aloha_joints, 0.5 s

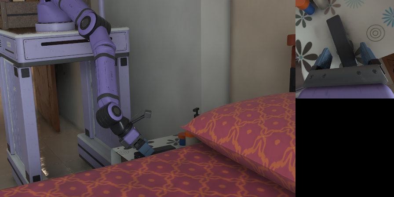R joints -8 107 -31 38 -82 -61 -129, 987 11 51, 17 66 -73, 97 -26 -1, 79. Camera 2256 -657 584, -86 46 -23, 48 88 -3
[-0.132, 1.873, -0.548, 0.670, -1.424, -1.063, -2.254, 0.84]

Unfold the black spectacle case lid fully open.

[-0.126, 1.881, -0.568, 0.664, -1.464, -1.130, -2.310, 0.68]
